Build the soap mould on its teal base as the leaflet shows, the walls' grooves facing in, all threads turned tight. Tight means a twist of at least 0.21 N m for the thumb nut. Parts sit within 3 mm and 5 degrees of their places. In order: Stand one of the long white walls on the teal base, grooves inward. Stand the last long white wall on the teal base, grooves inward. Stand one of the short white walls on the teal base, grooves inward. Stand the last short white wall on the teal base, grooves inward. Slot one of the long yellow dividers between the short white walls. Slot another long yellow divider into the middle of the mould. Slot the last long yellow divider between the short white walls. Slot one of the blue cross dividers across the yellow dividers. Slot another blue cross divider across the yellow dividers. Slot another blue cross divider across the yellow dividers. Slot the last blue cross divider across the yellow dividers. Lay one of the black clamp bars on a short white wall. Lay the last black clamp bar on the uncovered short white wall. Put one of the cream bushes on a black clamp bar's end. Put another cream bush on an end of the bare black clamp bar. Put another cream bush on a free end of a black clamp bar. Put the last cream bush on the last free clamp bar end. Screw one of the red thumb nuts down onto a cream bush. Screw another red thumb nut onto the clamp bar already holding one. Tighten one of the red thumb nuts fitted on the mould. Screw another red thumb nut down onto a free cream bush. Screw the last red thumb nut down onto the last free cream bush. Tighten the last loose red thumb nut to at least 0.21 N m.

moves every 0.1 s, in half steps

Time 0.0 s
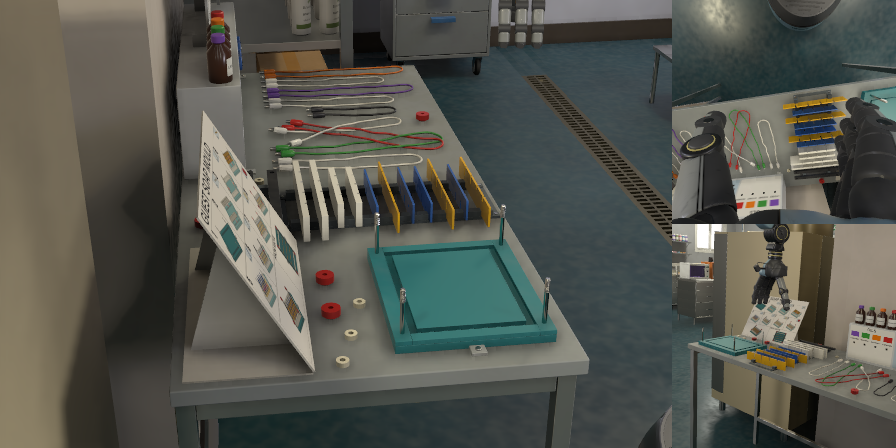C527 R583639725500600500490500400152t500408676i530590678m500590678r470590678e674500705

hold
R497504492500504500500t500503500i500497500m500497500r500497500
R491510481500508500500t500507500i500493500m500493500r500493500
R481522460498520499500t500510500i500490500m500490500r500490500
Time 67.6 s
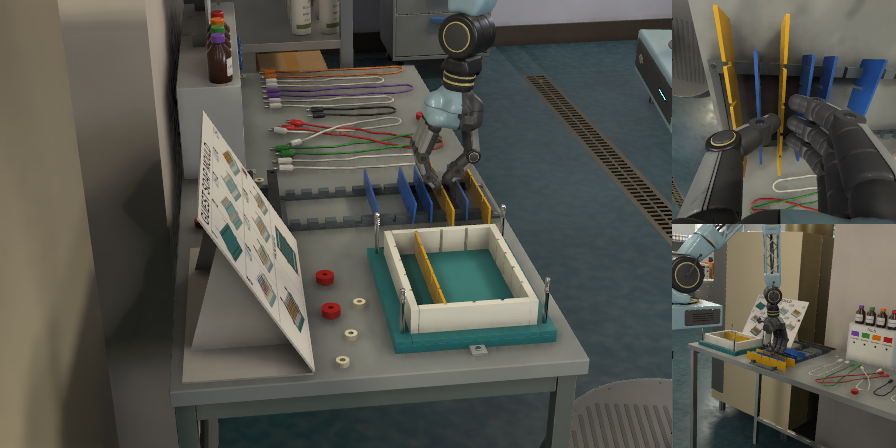C527 R546704694486599498402486490007t500484676i530515678m500514678r470514678e581522697

R499518502
R500512500
R500506500
hold
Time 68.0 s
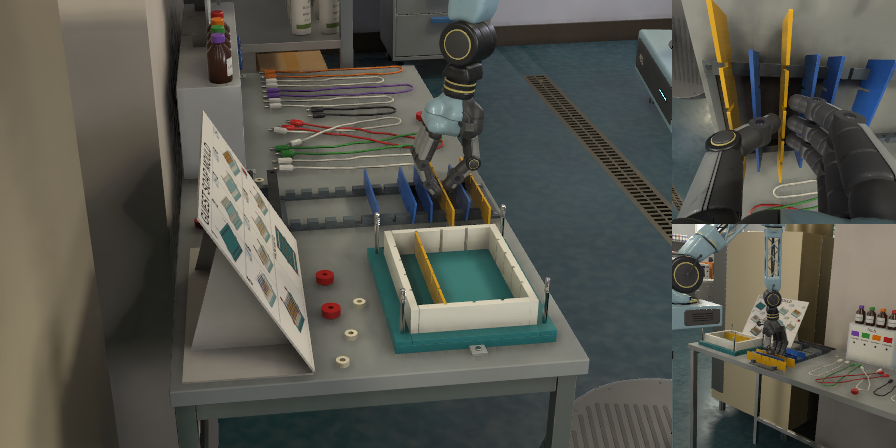C527 R546707694485599498402485490007t500484676i530515678m500514678r470514678e579525700

hold
hold
Rt500501500i500498500r500498500
Rt500504500i500495500m500496500r500495500
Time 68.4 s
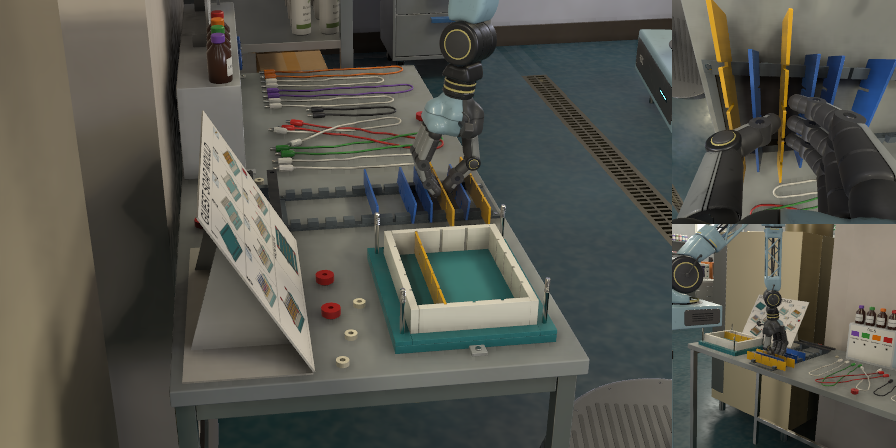C527 R546707694485599498402485490007t500484676i530514678m500514678r470514678e579525700

Rr500495500
Rt500504500i500495500r500495500
Rt500499500i500499500m500496500r500499500
hold
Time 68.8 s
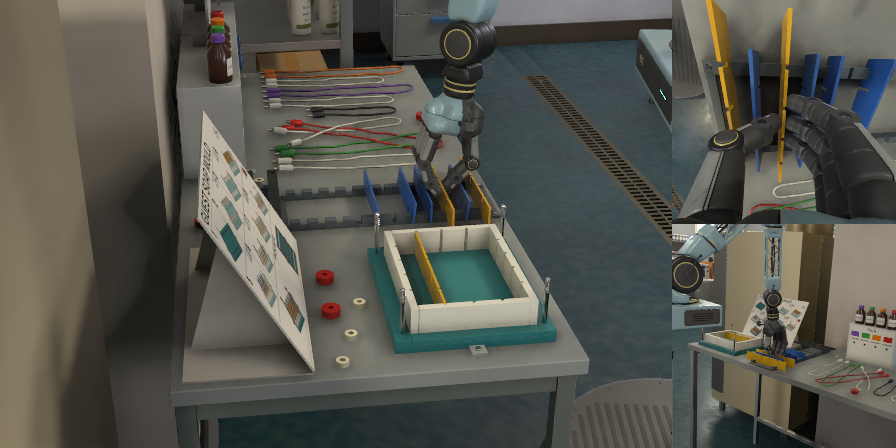C527 R546707694485599498402485490002t500485676i530510679m500510678r470510679e579525700

Rt500501499i500499499m500501500r500498499
Rt500511496i500494498m500498499r500494498
Rt500519492i500490496m500493497r500490496
Rt500524489i500487495m500489495r500487495
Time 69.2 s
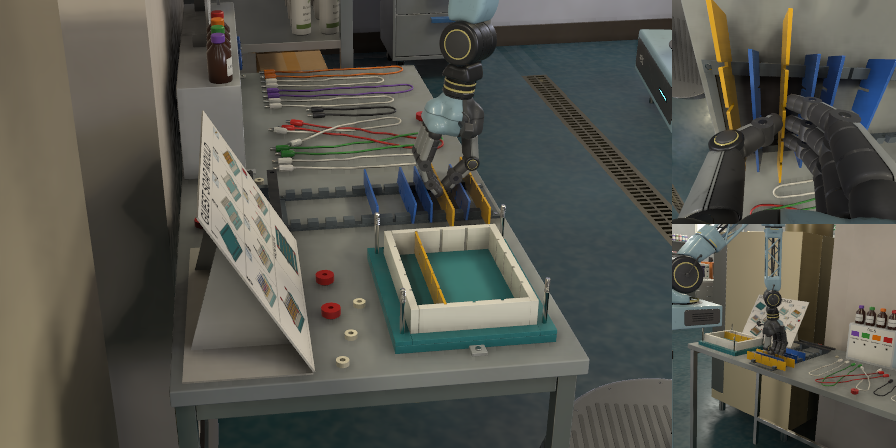C527 R546707694485599498402485490000t500487675i530509678m500510678r470509678e579525700

R500498500t500522489i500487494m500489495r500487494
R500488500
R502476496
R500454487
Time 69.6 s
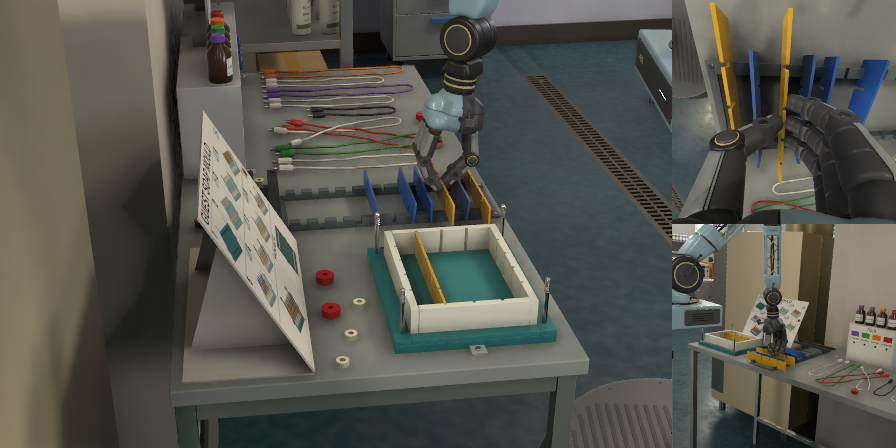C527 R546704694485599498402485490000t500488675i530509678m500509677r470509678e580523699

R501440474
R500434449
R501438428e555456411
R498448406
